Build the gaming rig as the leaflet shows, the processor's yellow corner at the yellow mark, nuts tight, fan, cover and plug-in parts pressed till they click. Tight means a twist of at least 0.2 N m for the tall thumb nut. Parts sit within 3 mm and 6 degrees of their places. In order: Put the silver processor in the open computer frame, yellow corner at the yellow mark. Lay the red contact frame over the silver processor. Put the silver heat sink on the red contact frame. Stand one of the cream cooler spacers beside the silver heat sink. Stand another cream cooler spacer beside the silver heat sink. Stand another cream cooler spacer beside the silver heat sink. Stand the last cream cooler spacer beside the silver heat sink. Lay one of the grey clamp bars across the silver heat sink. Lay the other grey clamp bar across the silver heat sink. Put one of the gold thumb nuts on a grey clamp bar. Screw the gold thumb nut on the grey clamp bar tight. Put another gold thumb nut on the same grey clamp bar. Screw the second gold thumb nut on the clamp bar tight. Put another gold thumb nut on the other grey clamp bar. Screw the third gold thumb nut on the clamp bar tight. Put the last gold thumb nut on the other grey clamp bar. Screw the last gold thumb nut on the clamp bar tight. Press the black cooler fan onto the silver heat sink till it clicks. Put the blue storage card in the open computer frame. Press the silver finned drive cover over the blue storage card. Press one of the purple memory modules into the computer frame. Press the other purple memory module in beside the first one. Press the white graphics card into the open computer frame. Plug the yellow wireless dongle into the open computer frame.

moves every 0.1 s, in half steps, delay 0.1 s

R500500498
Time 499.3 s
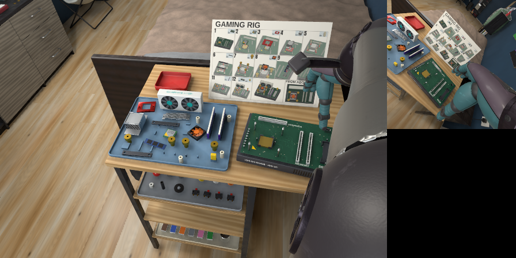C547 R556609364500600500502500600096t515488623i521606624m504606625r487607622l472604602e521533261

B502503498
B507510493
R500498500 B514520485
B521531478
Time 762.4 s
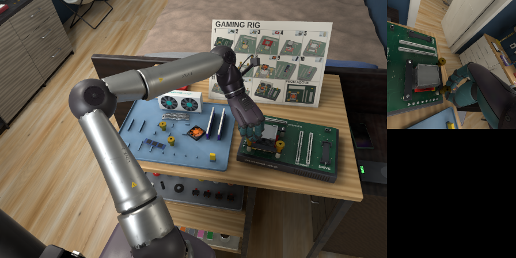C547 R528662393499600500568501426013t515534624i523560626m507562628r490540566l478540559e437599366

R501498497501348497500m500500499
R499498498502352496500m499498498
R499500498503356498500m499497498e602394325
R501502497502374499500
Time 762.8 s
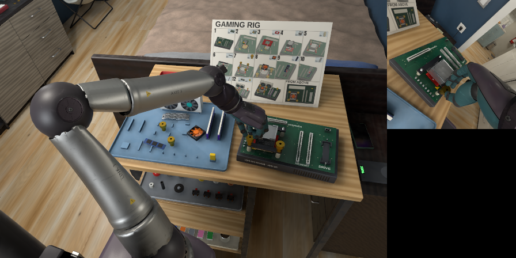C547 R528662393499600499600501504012t515534624i523560626m506562626r490540566l478540559e436580339

R501502497502392499500
R501502497502408499500
R501500497502418499500
R501500497502430499500
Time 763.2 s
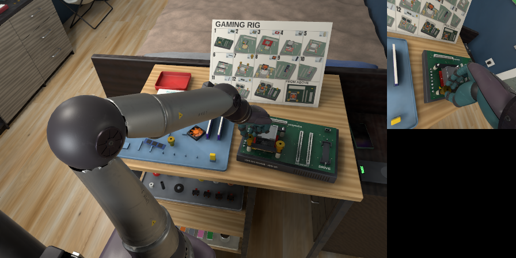C547 R528662392499600499578501562012t515534624i523560626m506560625r490540566l478540559e458568314

R502498499502440499500
R502498499502446499500
R502498499502448499500
R502498499502448499500e501502525
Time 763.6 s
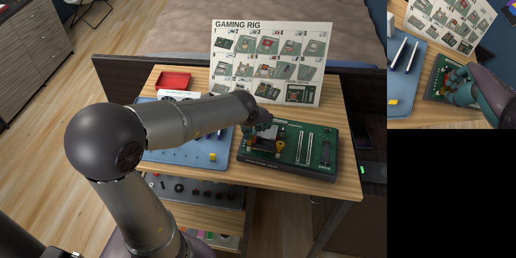C547 R528662392500600499552501586012t515534624i523560626m506560625r490540566l478540559e466567309

R502498499500446500500
R502498499501434502500
R502498499501420502500
R502498499503406501500
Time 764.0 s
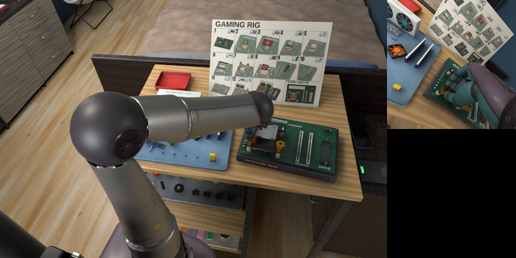C547 R528662392500600499521501598012t515534624i523560626m506560625r490540566l478540559e466568315

R503498501503388501500
R502500499502370499500
R502500499500354500500
R502502499501348502500
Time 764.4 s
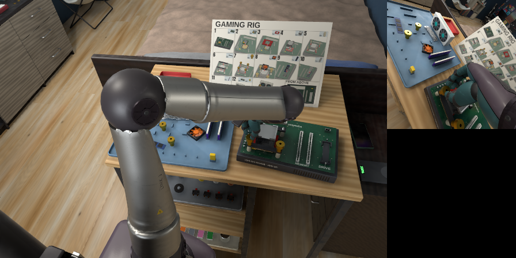C547 R529662393501600500457501590012t515534624i523560626m506560625r490540566l478540559e471571332

R501502497499346503500e573558601
R501502497499352503500
R500508496498392501500
R500514496498446501500
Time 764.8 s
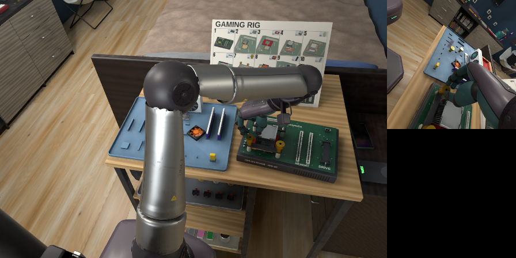C547 R529662393500600501403500525012t515534624i523560626m506560625r490540566l478540559e483580349

R500516496498522501500
R500510496497586499500e473478472
R502508496497630499500e452460445
R501508495497650499500e434452426
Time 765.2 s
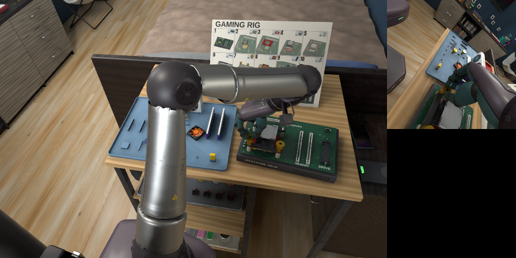C547 R528663393500600501407500537011t514533624i523560626m506559624r490540566l478540559e484581350

R501508495498654501500m501502502e426448405
R500508493498654501500t501501500e423450385
R499508494501640502500m500502503e434458381
R499508494500622500500t502501500m500502503
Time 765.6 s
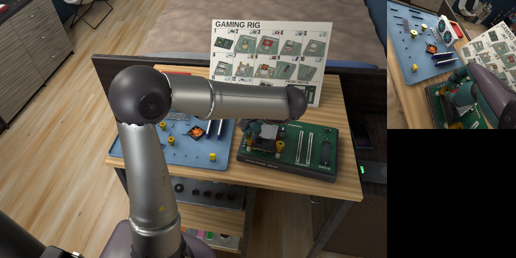C547 R529663393500600500468500595011t514533624i523560626m507559624r490540566l478540559e473573336

R498508492500608500500
R497510495498592501500m500503503
R497510495498580501500
R497510495498570501500
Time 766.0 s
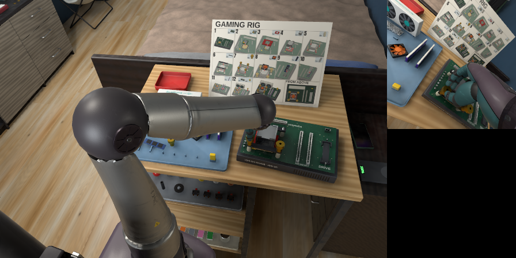C547 R529663393500600500528500596011t516534624i523560626m506560625r490540566l478540559e466568317

R495512496500564500500t499500500
R496512498500564500500e469502503
R496512498498576501500e414514555
R493510497498594501500e366532598
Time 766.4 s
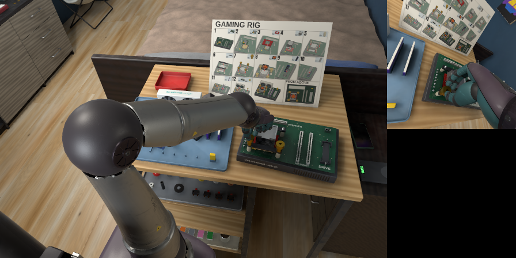C547 R529663393500600501562499579011t515534624i523560626m506558624r490540566l478540559e465567311

R493510497498610501500m500505504e347552621
R493510497500622500500e355572635
R498510497500632500500e371598654
R498512497498642501500e395620670
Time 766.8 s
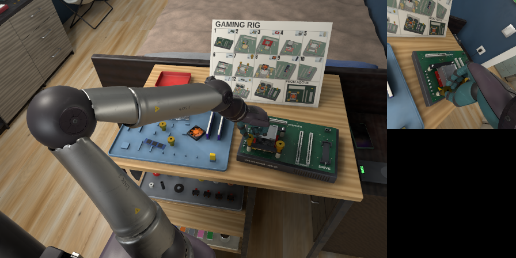C547 R529663393500600500596500528011t515534624i523560626m506560626r490540566l478540559e443574328

R498512497498650501500e433634674
R497512499499654503500
R497514499501654502500m501503502
R500514500501654502500
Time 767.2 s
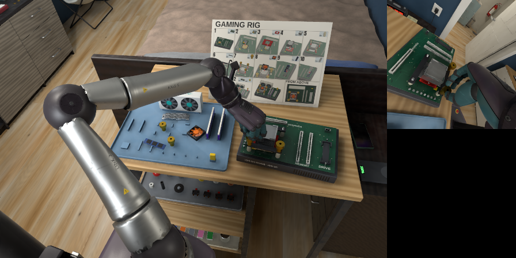C547 R529663393500600500584500446011t515534624i523560626m506560626r490540566l478540559e429594356

R498514501501646502500
R498512501499604503500
R498512501501556502500
R498512501501520502500m500503503
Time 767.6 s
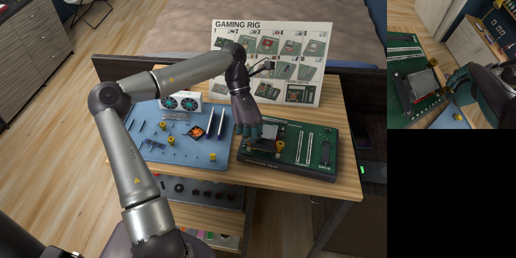C547 R529663392500600499525499403011t515534624i523560626m507560625r490540566l478540559e441609375

hold
Rm499504503
hold
R499506503
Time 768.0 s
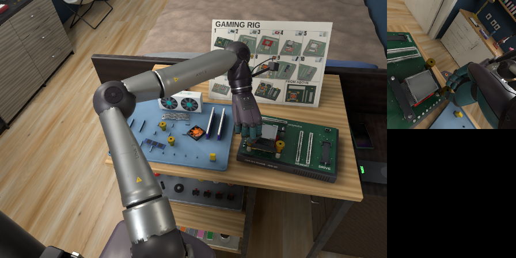C547 R529663392500600499520499402011t515534624i523560626m506559625r490540566l478540559e443610377

R499498503
R498494501502474499500
R497494499502426499500
R498496497503382498500e414438412
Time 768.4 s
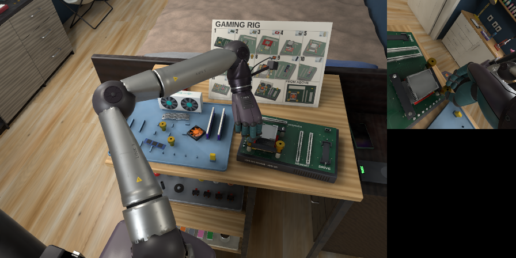C547 R529663393499600499527499404012t515534624i523560626m506561626r490540566l478540559e443609376

R500496496503356498500m501502501
R500498496502348499500
R501498497501348497500m501501500
R501498497501350497500m500499499
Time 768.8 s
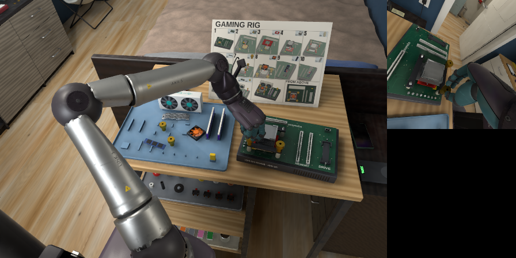C547 R528662393498600500588501452012t515534624i523560626m507563627r490540566l478540559e431597360

R501498497502356496500m500497498
R499500498503362498500e613388328
R499502498503366498500e642410336
R499502498503370498500e663434349
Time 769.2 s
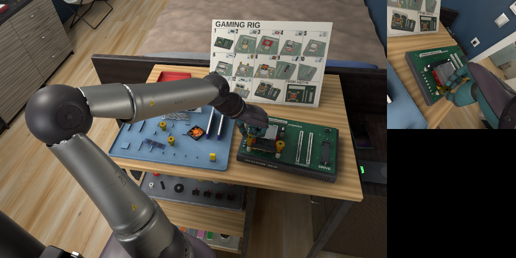C547 R528662392499600499595501532011t515534624i523560626m507560626r490540566l478540559e440576332

R502502496502390499500e647462380
R503500498502414499500
R503498498502432499500
R502496499502440499500
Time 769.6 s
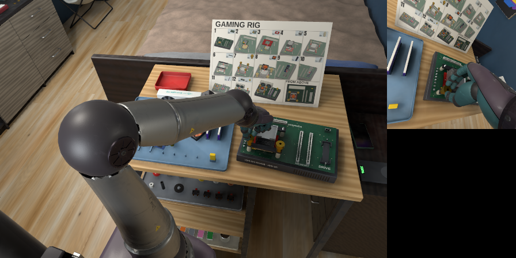C547 R528663392499600499559501581011t515534624i523560626m507560625r490540566l478540559e463568311

R501496497502442499500
R501498497502436499500
R502498499503422501500
R502500499503410501500
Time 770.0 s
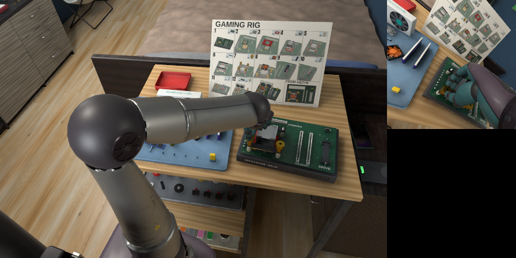C547 R528663392500600499527501596011t515534624i523560626m507560625r490540566l478540559e465568314

R503498501503396501500
R503500501502378499500e548534628
R503500501500362500500
R502502499501350502500
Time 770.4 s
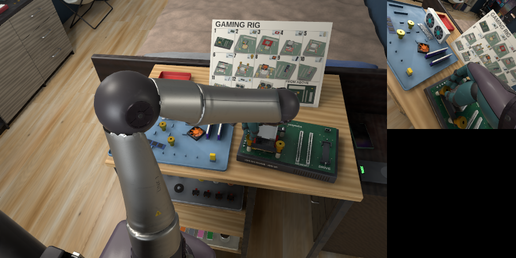C547 R529662392501600500467501594011t515534624i523560626m507560625r490540566l478540559e469571330

R501502497499348503500
R500500496499346503500
R501504497498370501500
R501512497498416501500
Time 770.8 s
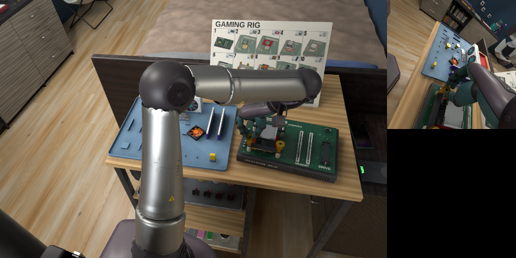C547 R529662393501600501406500535011t515534624i523560626m507560625r490540566l478540559e481579348

R501516497498484501500
R500512496498556501500e486488488
R501510495497612499500e461468458
R501508495497642499500e439458441
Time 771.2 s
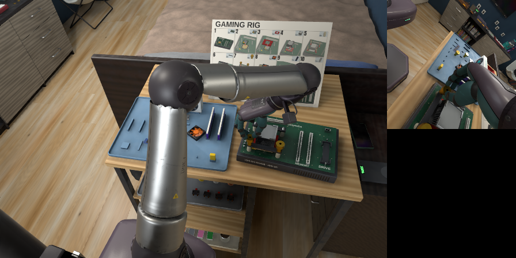C547 R529664393500600501404499528011t514534624i523560626m507559624r490540566l478540559e485582351

R501508495497652499500t501500500m500502502e423454423
R501508495498654501500i501499499e416452404
R499508494500650500500e421454386
R499508494500636500500t502500500m499503503e436460380
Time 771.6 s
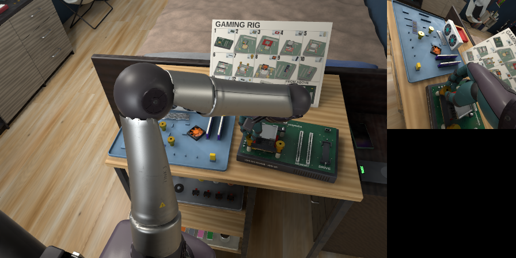C547 R529664393500600500458500591010t514533624i524559625m506558624r490540566l478540559e473574340

R498508492500622500500e454470383
R499510494498606501500i499501501m500504503
R499510494500592500500
R498512497500580500500
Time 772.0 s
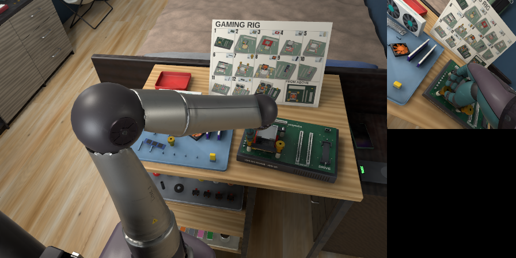C547 R529664393500600500526500597011t516534624i524560625m506559624r490540566l478540559e464569321

R496512498500574500500m500504503e448506503
R496512498498578501500t499500500m500504504e405520551
R495510496498594501500e359544595
R493510497500610500500e338572622
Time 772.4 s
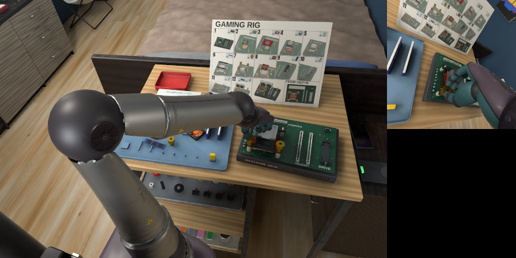C547 R529664393500600500565500576011t515533624i523560626m506558624r490540566l478540559e457569318

R493512497500622500500m501506504e345594634
R496512498500628500500e368616641
R498512497499636503500e397638654
R500512496499644503500e433654663
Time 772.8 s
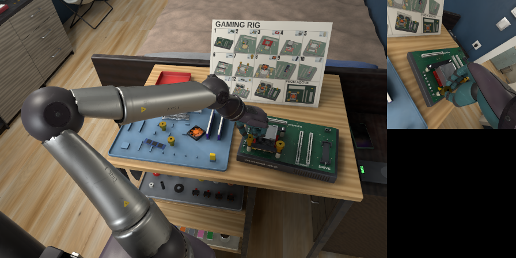C547 R528663393500600500598499518012t515534624i523560626m507561625r490540566l478540559e432582339

R499512498499652503500e480654662
R499514498498654501500
R500514500500654500500
R499514498501654502500m500503503
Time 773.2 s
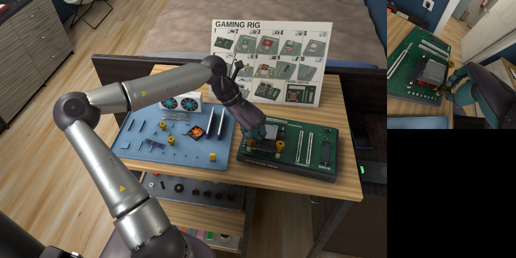C547 R529663393500600500578500437012t515534624i523560626m507561625r490540566l478540559e425606365

R500512500501628502500
R498512501501582502500
Rm499504504
hold
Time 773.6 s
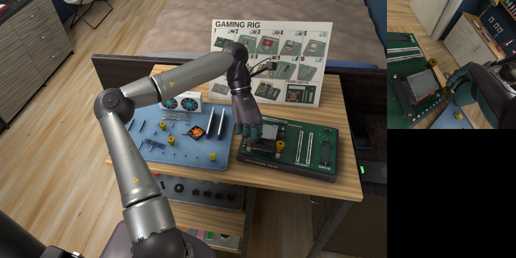C547 R529663392501600499522499403011t515534624i523560626m507560625r490540566l478540559e440618380

R498512501
hold
hold
R498504501m501506504
R498496501503492501500
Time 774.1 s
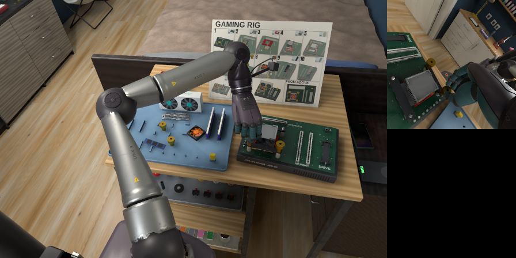C547 R529663392500600499520499402011t515534624i523560626m506559625r490540566l478540559e441618381

R498496501503450501500e456482473
R500496500502404499500m501506502
R499498498502366499500
R500498496501352497500
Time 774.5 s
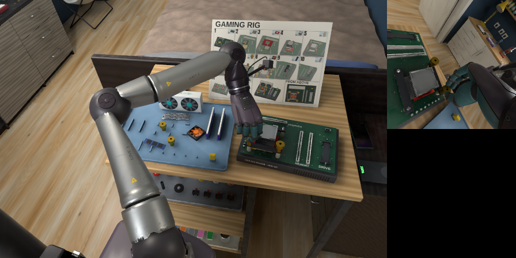C547 R528663393499600500541500409012t515534624i523560626m506561627r490540566l478540559e436615377

R500498496502348496500m500503501
R500500496502348496500m500502500
R500498496502354496500m499497498
R501500497502362496500m500496498e575358335
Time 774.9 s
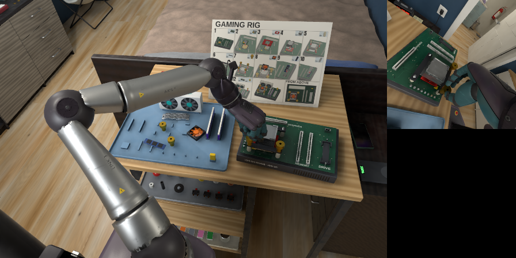C547 R528663393498600500596501472014t515534624i523560626m507565628r490540566l478540559e425598356

R501500497503368498500m500496498e607376346
R501500497503372498500m500498499e638394353
R502498496503380498500e654416361
R502500496503402498500e643444385
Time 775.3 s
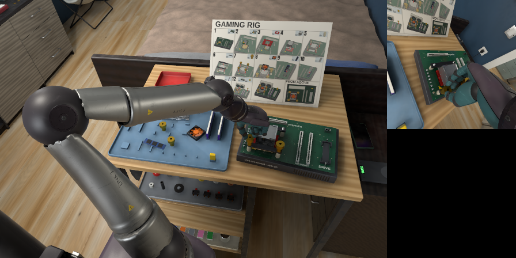C547 R528663393499600499588502548011t515534624i523560626m507560625r490540566l478540559e440576330

R502500496502424499500
R502500496502440499500
R502496499502446499500
R502496499502448499500
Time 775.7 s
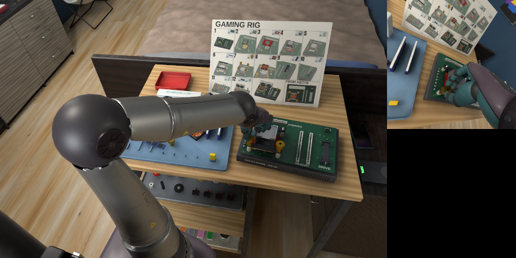C547 R528663392499600499553501585011t515534624i523560626m506560625r490540566l478540559e461568314

R500498500502442499500
R500498500502426499500
R502500499502410499500
R502498499502394499500
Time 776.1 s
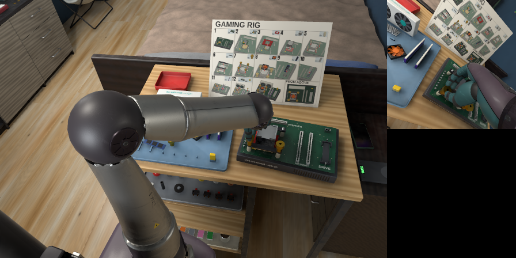C547 R528663392500600499523501597011t515534624i523560626m506560625r490540566l478540559e465568317

R502500499500376500500e549534630
R502500499501360502500
R503502498499350503500
R503502498499348503500e577558608
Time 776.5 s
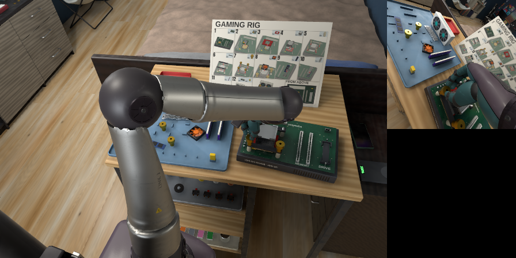C547 R528662393501600500457501590011t515534624i523560626m506560625r490540566l478540559e471573336

R502502496498348501500
R501504497498370501500
R500512496498416501500
R500516496498480501500e508516521
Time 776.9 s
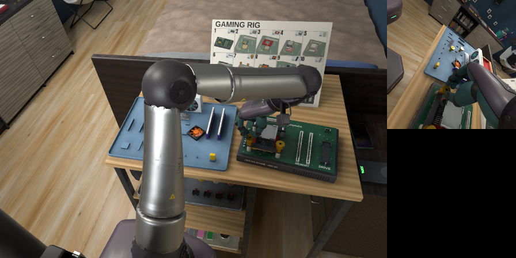C547 R529663393501600501403501526011t515534624i523560626m506560625r490540566l478540559e483581351

R500512496498552501500e488492491
R501510495498602501500e468474466
R501508495497632499500i501500500e450458441
R501510495498640501500m500501502e436454426
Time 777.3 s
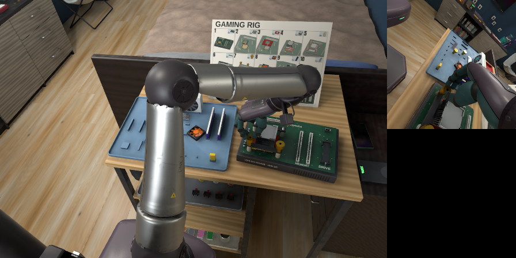C547 R529664393500600501406500535011t514534624i523560626m506559624r490540566l478540559e482581351

R500508496498644501500e429452410
R499508494498644501500m500502503e426454393
R499510494498644501500t501501500e430456377
R499510494498634501500m500503503e446466376
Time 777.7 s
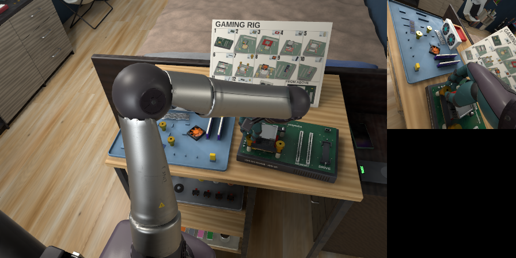C547 R529664393500600500460500592011t514533624i524560626m506558624r490540566l478540559e471573337

R498510492500614500500t502501500m500504503e463476394
R498512492500594500500e475486421
R497512495500582500500
R498514497498580501500m501503503
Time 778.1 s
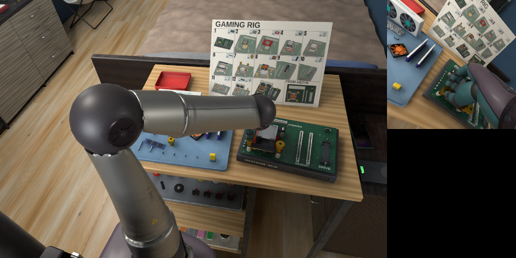C547 R529664393500600500528500596011t515534624i524560626m506560624r490540566l478540559e463568319

R498514497498586501500
R495512496498590501500m500504504e361546594
R495512496498600501500e340574618
R495512496498612501500e347598629
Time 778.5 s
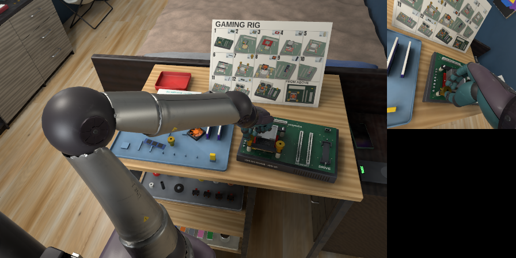C547 R529664393500600500569500572011t515534624i524560626m507559624r490540566l478540559e450571324

R497514495498626501500e364618639
R498514492498636501500t499500500e390642649
R499514491498620501500
R499516491498580501500
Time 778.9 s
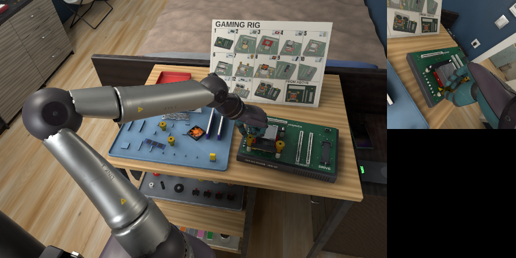C547 R528663394500600501599500514012t516534624i524560626m507561626r490540566l478540559e427588345

R498516489499540503500
Rm499500502
hold
Rm499500502
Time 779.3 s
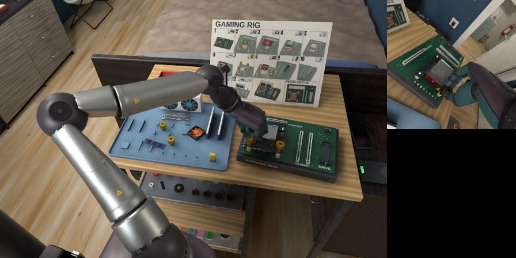C547 R529664394501600500598499480012t515534624i524560626m507562626r490540566l478540559e422600356

Rt500496500i499504500m499504502
R497506490t500491500i499509500m498510501
R497500490499498503500i500508500m498512501
R498498492501462502500m498511501
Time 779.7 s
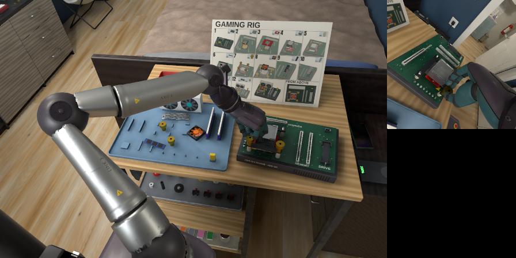C547 R528664393501600500598499480018t515530624i523564626m506564626r490540566l478540559e422600357

R501492497502420499500m500501499
R500496496503388501500m501497499e577366362
R501498495503376501500m501496499e612366352
R502500496502376499500e641384355
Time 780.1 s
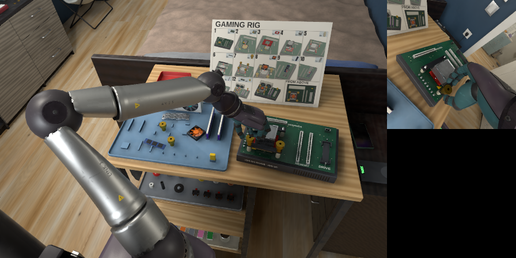C547 R528664393499600500599501514030t515525624i524568626m505571626r490540566l478540559e427587344

R502502496502380499500e663406361
R502502496502386499500e667434377
R502500496502402499500e636462415
R503496498502416499500
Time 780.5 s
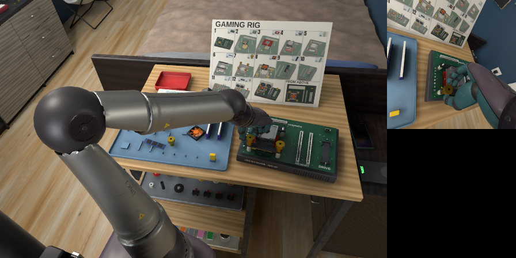C547 R528664392499600499566501575029t515525624i524568626m506569626r490540566l478540559e452570321

R502494499502428499500
R502496499502426499500
R502498499502410499500
R502500499502392499500e530524611
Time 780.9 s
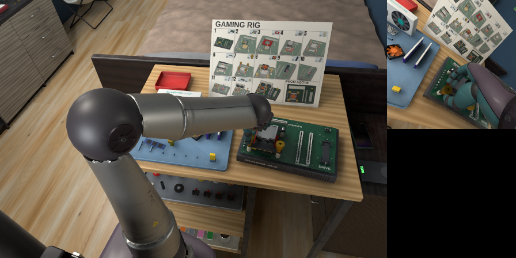C547 R528664392500600499526501597029t515525624i524569626m506569626r490540566l478540559e464568318

R503500501503376501500
R503502501501366502500
R503502498501362502500
R502504496499366503500e571552597
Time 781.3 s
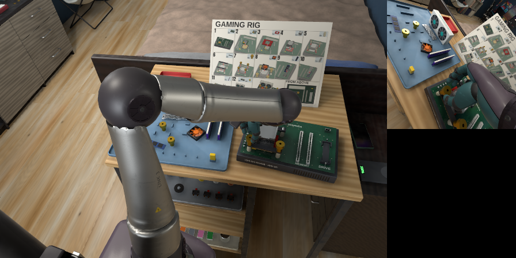C547 R528663393501600500460501592029t515525624i524569626m506569626r490540566l478540559e471573336

R501504495499400503500
R499508494
R499510494
R497514495
